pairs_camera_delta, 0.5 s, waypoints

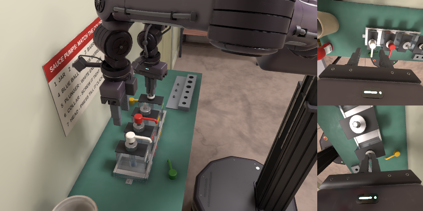R -29 -56 937, 0 78 63, -89 -28 35, 8. L -99 21 671, 0 77 64, 22 -62 75, 51. Base. Camera 1434, 0 -77 -63

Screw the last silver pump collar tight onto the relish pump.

R: position x=+0 y=+1 z=+1 rotation rx=+0.3 ry=-0.4 rz=-0.3 grip=+44 | L: position x=+0 y=+0 z=+0 rotation rx=+0.0 ry=+0.3 rz=+0.3 | base forward=+0 left=+0 turn_left=+0.0
